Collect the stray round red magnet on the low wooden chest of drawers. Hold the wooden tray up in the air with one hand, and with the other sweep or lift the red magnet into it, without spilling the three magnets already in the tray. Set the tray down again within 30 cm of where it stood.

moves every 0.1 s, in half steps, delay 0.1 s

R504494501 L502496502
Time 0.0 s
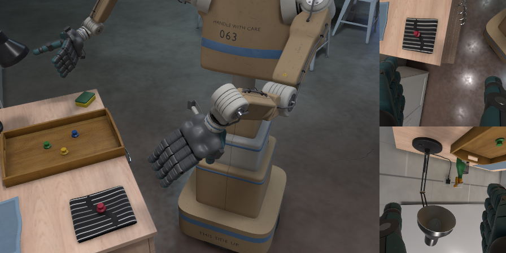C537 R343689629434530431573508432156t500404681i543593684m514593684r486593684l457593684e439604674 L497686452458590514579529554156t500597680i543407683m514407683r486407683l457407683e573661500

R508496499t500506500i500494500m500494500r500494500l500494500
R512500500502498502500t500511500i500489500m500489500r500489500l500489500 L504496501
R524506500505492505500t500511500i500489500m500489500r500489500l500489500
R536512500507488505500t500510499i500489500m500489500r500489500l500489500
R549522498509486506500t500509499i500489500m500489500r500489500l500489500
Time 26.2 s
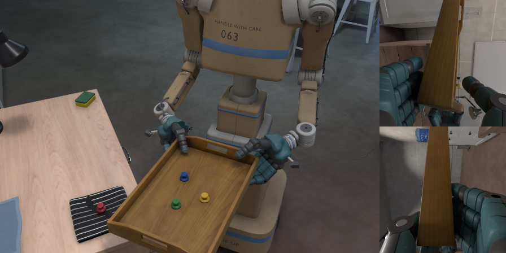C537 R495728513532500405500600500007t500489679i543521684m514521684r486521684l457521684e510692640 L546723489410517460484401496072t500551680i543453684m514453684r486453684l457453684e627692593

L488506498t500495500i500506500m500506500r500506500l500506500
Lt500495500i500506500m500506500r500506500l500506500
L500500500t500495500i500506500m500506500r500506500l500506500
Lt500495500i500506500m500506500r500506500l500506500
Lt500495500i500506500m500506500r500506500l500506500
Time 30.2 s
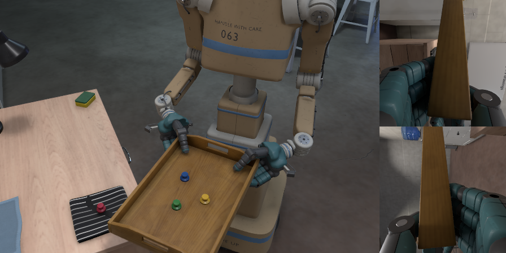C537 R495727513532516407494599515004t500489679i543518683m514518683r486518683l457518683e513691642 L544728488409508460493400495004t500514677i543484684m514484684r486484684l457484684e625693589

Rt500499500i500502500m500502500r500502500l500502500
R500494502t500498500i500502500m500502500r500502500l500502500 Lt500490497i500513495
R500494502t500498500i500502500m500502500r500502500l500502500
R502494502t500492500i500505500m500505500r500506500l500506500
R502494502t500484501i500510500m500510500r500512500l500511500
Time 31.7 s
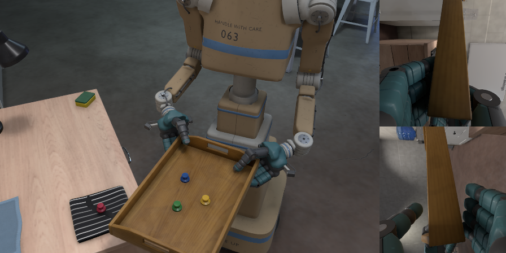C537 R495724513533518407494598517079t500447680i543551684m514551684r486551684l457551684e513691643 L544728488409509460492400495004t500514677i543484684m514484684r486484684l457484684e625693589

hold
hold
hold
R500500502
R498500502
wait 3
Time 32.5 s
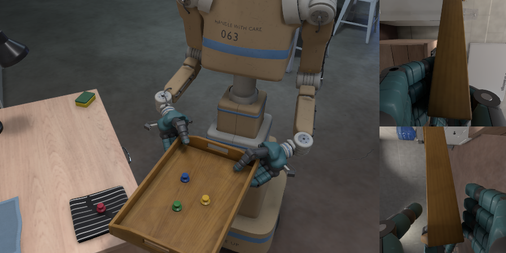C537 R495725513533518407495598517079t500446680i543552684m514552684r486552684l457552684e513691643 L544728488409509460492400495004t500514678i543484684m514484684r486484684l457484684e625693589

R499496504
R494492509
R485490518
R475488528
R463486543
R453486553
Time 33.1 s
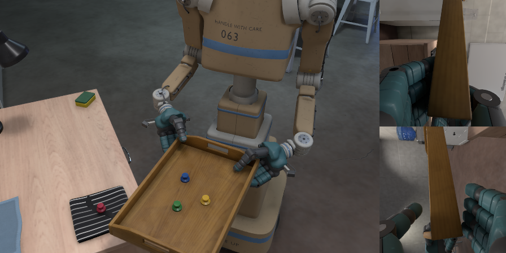C537 R492723517533518407494598517079t500446680i543552684m514552684r486552684l457552684e508689647 L544728488409509460492400495004t500514678i543484684m514484684r486484684l457484684e625693589

R446490560
R440492559501502496500 Lt500493499i500515494m500515494r500515494l500515494
R438492547506504489500
R438490531513508480500t500503500i500497500m500497500r500497500l500497500
R444486507521512469500t500508500i500492500m500492500r500492500l500492500
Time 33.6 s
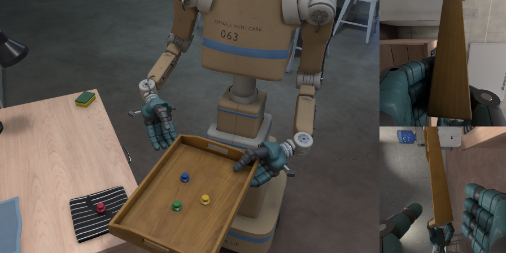C537 R476721531533519407498598520079t500446680i543552684m514552684r486552684l457552684e489680662 L544728488409509460492400495005t500515678i543484684m514484684r486484684l457484684e625693589

R447482489529516460500t500512500i500488500m500488500r500488500l500488500
R447480475534520455500t500512500i500488500m500488500r500488500l500488500
R448482469534522453500t500512500i500488500m500488500r500488500l500488500
R451484466534524453500t500505499i500498499m500498499r500498499l500498499
R455484464534524451500t500501500i500498500m500498500r500498500l500498500
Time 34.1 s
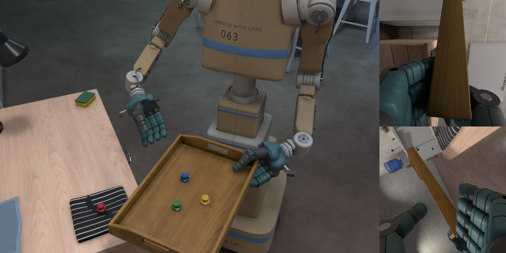C537 R460718528529533410538582542054t500458681i543538684m514538684r486538684l457538684e469674662 L544728488409509460492400495005t500515678i543484684m514484684r486484684l457484684e625693589

R455484464534528451500t500504500i500497500m500497500r500497500l500497500
R455486464536532451500t500508499i500496500m500496500r500496500l500496500
R455488462536534451500t500501500i500499500m500499500r500499500l500499500
R458492461534536453500t500503500i500498500m500498500r500498500l500498500
R460494459534538455500t500509498i500495499m500495499r500495499l500495499
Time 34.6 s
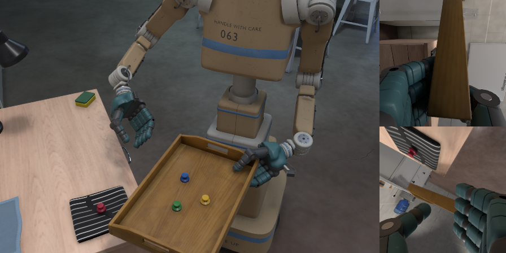C537 R447715518525550417580538547044t500464680i543534683m514534683r486534683l457534683e453671651 L544728488409509460492400495005t500515678i543484684m514484684r486484684l457484684e625693589

R462494459534540455500t500502500i500499500m500499500r500499500l500499500
R464498458533542457500t500499500
R467500456533544459500t500497501
R469502456531546460500
R471506455530548462500
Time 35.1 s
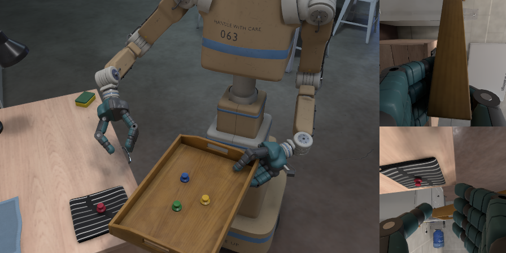C537 R435716506519566427598488515041t500466680i543532683m514532683r486532683l457532683e445674633 L544728488409509459492400495005t500515678i543484684m514484684r486484684l457484684e625693589

R475508455530548462500 Lt500492497i500515493
R477510454528550464500
R477512452527552468500
R479514452527554470500
R482514450527556470500
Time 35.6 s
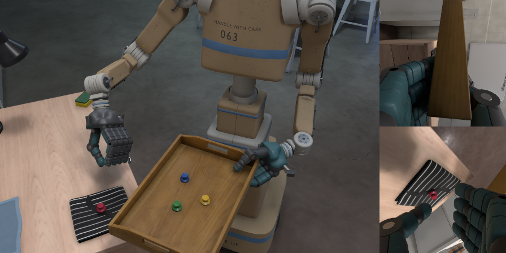C537 R427720493513579440583458463042t500465680i543532683m514532683r486532683l457532683e445678610 L544728488409509459492400495004t500514678i543484684m514484684r486484684l457484684e625693590

R482516450525558472500
R484518451524556476500
R485520453524556478500
R489516458519550483500
R491512466514540486500
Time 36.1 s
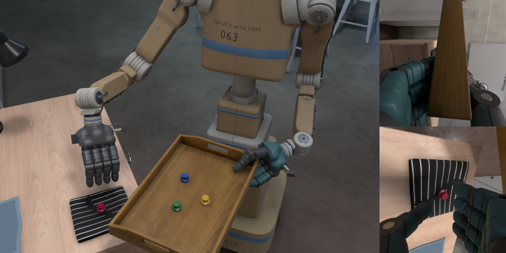C537 R422727479508589456537456418042t500465680i543532683m514532683r486532683l457532683e448677584 L544728488409509459492400495004t500514678i543484684m514484684r486484684l457484684e625693590

R493506479509528491500
R496500487507518495500
R501498496
R502496500500502500500
hold
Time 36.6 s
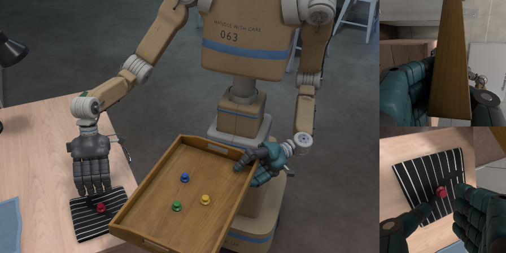C537 R420730473505593463513463408042t500465680i543532683m514532683r486532683l457532683e450674573 L544728488409509460492400495004t500514678i543484684m514484684r486484684l457484684e625693590

hold
hold
R502498498
R503500496
R505502493504500503500
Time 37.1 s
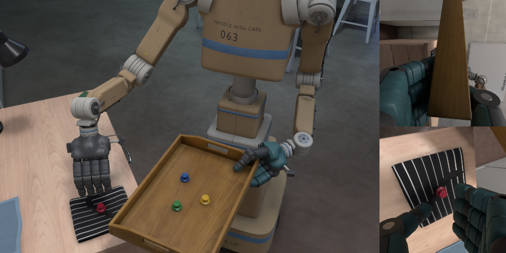C537 R420730473505593463513463408042t500465680i543532683m514532683r486532683l457532683e450674573 L544728488409509460492400495004t500514678i543484684m514484684r486484684l457484684e625693590

R508504491506500503500
R508508485506500501500
R509512483508500501500
R509512483508500501500
R510512485508500501500
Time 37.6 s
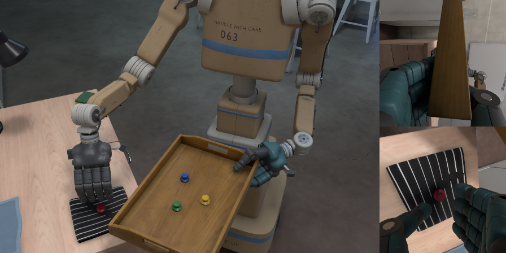C537 R421734469504595469513469406042t500465680i543532683m514532683r486532683l457532683e452672566 L544728488409509460492400495004t500514678i543484684m514484684r486484684l457484684e625693590

R508514489508500503500
R505514493506500503500
R504514499504500501500
R504512501504500501500
R502508502504500503500
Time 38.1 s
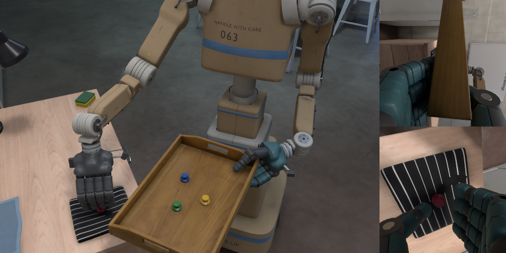C537 R422739467504597475513475404042t500465680i543532683m514532683r486532683l457532683e455669559 L544728488409509460492400495004t500514678i543484684m514484684r486484684l457484684e625693590

R502506502504500503500
R502502500
R502500500
hold
R504496503
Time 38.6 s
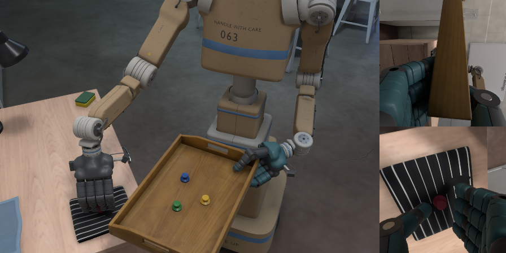C537 R422741467503597477514477404042t500465680i543532683m514532683r486532683l457532683e456667556 L544728488409509460492400495004t500514678i543484684m514484684r486484684l457484684e625693590

hold
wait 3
R504494503
R504492503
hold
hold
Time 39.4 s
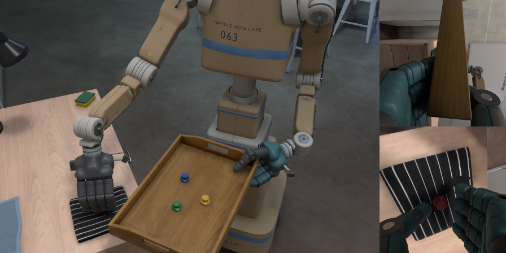C537 R422741467503597477514477404042t500465680i543532683m514532683r486532683l457532683e456668557 L544728488409509460492400495004t500514678i543484684m514484684r486484684l457484684e625693590

hold
R502498500
R502502500
R502506500
R502506500
R502506500
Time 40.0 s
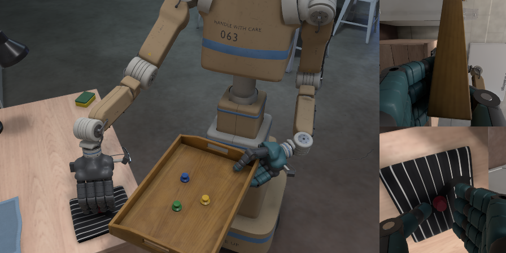C537 R422743466503597477514477404042t500465680i543532683m514532683r486532683l457532683e456667556 L544728488409509460492400495004t500514678i543484684m514484684r486484684l457484684e625693590

R504506503
R503508505
R502508502
R504494503t500499500 L502498500500500500500
R504494503 Lt500492498i500516493r500514494l500514494
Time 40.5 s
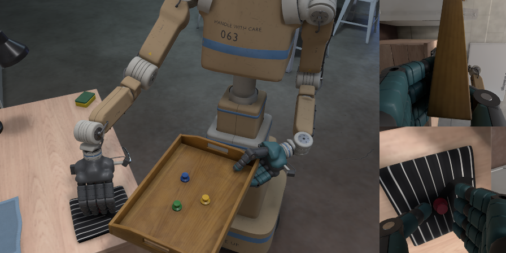C537 R422745466503597477514477404042t500465680i543532683m514532683r486532683l457532683e456666555 L544728488409510460491401494004t500514678i543484684m514484684r486484684l457484684e625693590

hold
L497486504
hold
hold
R502496502t500501500i500499500m500499500r500499500l500499500 L495488503487502518500
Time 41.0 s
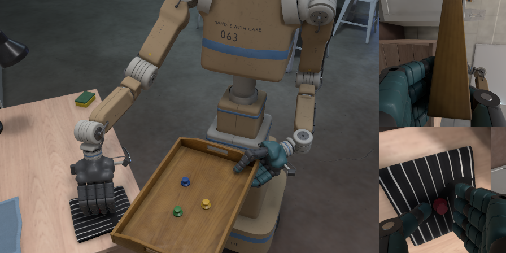C537 R422745466503597477514477404042t500465680i543532683m514532683r486532683l457532683e456667555 L544729487410515460487401491005t500514678i543484684m514484684r486484684l457484684e626693591

R502498502t500505500i500495500m500495500r500495500l500495500 L495486503484502524500
R502498502
R502500502i500495500m500495500r500495500l500495500 L498490502490502515500
Rt500504500i500495500m500495500r500495500l500495500
R502500502t500504500i500495500m500495500r500495500l500495500
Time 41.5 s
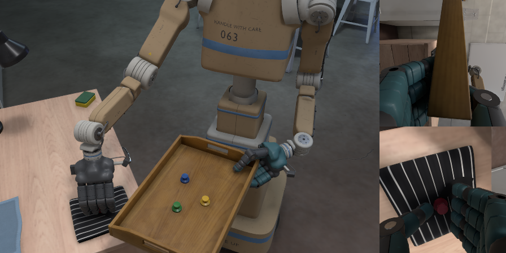C537 R422745466503597477514477404033t500469680i543527683m514527683r486527683l457527683e456667555 L544728487409509460492400495005t500514678i543484684m514484684r486484684l457484684e625693589

Rt500504500i500495500m500495500r500495500l500495500
Rt500504500i500495500m500495500r500495500l500495500 L499490504
R504498501t500504500i500495500m500495500r500495500l500495500
Ri500495500m500495500r500495500l500495500
Rt500503501i500495500m500495500r500495500l500495500
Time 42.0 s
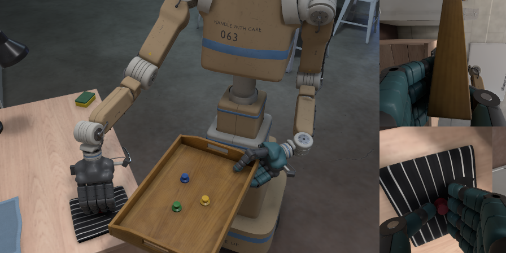C537 R422746466503597477514477404020t500474680i543519683m514519683r486519683l457519683e456666555 L544728487409509460492400495005t500514678i543484684m514484684r486484684l457484684e626693589

Rt500503501i500495500m500495500r500495500l500495500
Rt500504500i500495500m500495500r500495500l500495500
Rt500499500i500495500m500495500r500501500l500495500
Ri500495500m500501500l500495500
Ri500494500m500501500r500502500l500494500
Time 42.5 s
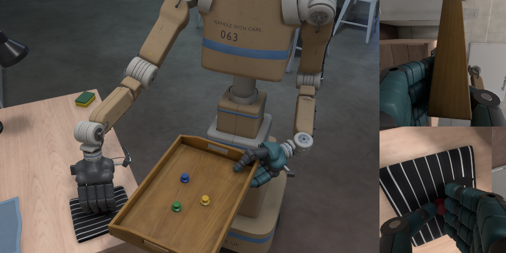C537 R422745466503597477514477404013t500475680i543514684m514514684r486514684l457514684e456667555 L544728487409509460492400495005t500514678i543484684m514484684r486484684l457484684e626693589

hold
R501494504
R501488504i500497499m500499499r500499499l500497499
R504476503t500508497i500496498m500496498r500496498l500496498
R506462501498500500500t500516494i500493497m500493497r500493497l500493497
R508444499496496499500t500522491i500491496m500491496r500491496l500491496
R513430496492492497500t500520492m500492497r500492497
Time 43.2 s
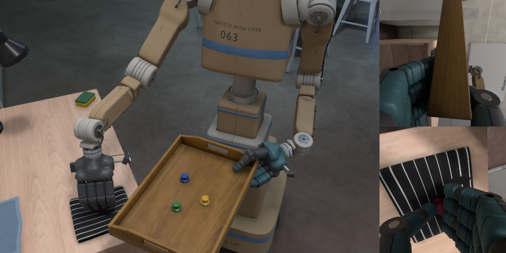C537 R423741466503597476514476404011t500475680i543512683m514512683r486512683l457512683e456668557 L544728487409509460492400495005t500514678i543484684m514484684r486484684l457484684e626693589

R519418493487488496500m500492497r500492497
R524414490485486495500
R533414483485484495500
R542418476485482495500
R553430470487480496500
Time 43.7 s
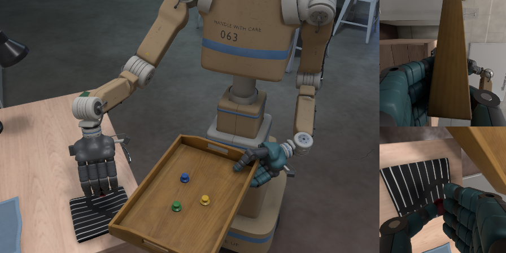C537 R428720463509593466523465409009t500477679i543512683m514512683r486512683l457511683e453669562 L544728488409509460492400495005t500514678i543484684m514484684r486484684l457484684e626693589

R563442462488478496500
R574458455493480495500t500517494i500493497m500493497r500493497l500493497
R581470452494482497500t500512496i500494498m500495498r500495498l500494498
R583482449496482499500
R583488449498484500500
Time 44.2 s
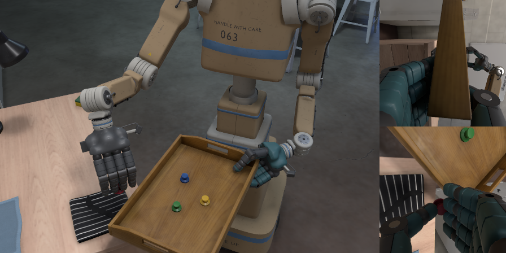C537 R446707452519589460538455419009t500477679i543512683m514512683r486512683l457512683e457667555 L544728487409509460492400495005t500514678i543484684m514484684r486484684l457484684e625693589

R583492449500484500500t500513496
R581498450500486500500t500515495m500494498r500494498
R574506457502488502500t500517493i500493497m500493497r500493497l500493497
R562514466504488503500t500519493i500492497m500492497r500492497l500492497
R547522471505492505500
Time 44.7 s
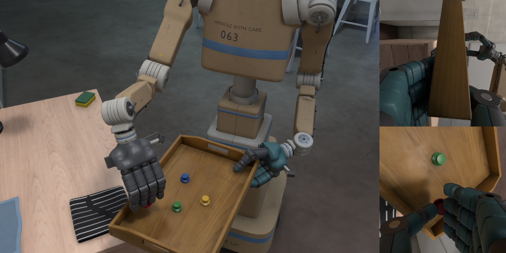C537 R468708437524590464550456425009t500477679i543512683m514512683r486512683l457512683e470662541 L544728487409509460492400495005t500514678i543484684m514484684r486484684l457484684e625693590

R534528479507494507500
R524528490507496505500
R515524496507496505500
R508516499505498505500
R504506501
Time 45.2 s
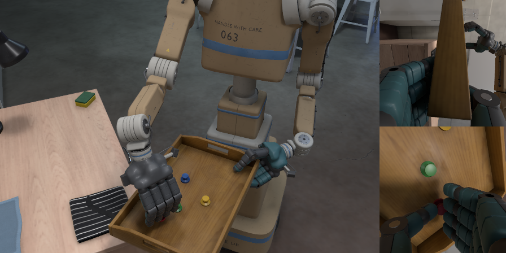C537 R477716432522593472557464426009t500477679i543512683m514512683r486512683l457512683e478653532 L544728487409509460492400495005t500514678i543484684m514484684r486484684l457484684e625693590

R501500504t500516494
R501496504500500500500t500512496i500494498m500494498r500494498l500494498
hold
hold
hold
